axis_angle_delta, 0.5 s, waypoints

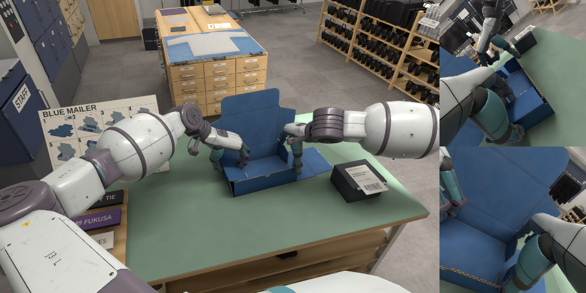R 741 -120 901, 8 0 -100, 100 -2 8, 87, tips 21 -14 152, 23 132 151, 9 54 93. L 742 96 898, 7 -7 -99, -6 100 -8, 54, tips 21 -21 153, 30 -95 154, 6 -95 154. Base. Camera 89 253 1535, 76 -14 -64, -21 -98 -3

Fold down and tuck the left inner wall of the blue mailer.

right position: 0.4 0.0 -0.6; rotation: -0.03 1.00 0.01 1.3; gripper: 7.1; thumb: 0.0 0.0 0.0; index: 0.1 -1.5 0.4; middle: -0.1 0.0 0.0
left position: 0.1 0.0 0.0; rotation: -0.20 0.89 -0.40 0.3; gripper: 5.2; thumb: 0.1 0.0 0.0; index: 0.0 0.1 0.0; middle: 0.0 0.1 0.0
base: 0.0 0.0 0.0
